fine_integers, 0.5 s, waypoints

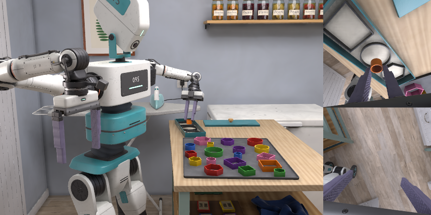R 308 -522 1096, 0 0 -100, 0 -100 0, 128. L 124 584 931, 6 -45 -89, 99 13 0, 31. Base. Camera 975 -1213 1418, -49 85 -21, 87 50 -1
30756,-52250,109612,31416,0,-1,12800,12377,58413,93064,18174,20679,-4380,3130,0,0,0

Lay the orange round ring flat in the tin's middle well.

30759,-52243,109614,31415,0,-2,12800,12322,58330,89811,18077,20754,-4350,4631,-24,1,-1
